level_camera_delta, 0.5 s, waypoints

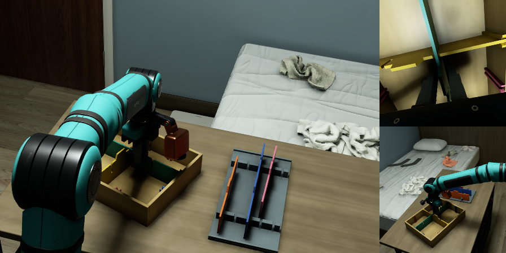R -68 961 1177, 0 100 0, 54 0 84, 20. Camera 1020, 4 59 81, 100 -7 0

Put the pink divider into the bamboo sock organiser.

R500490500500500500500
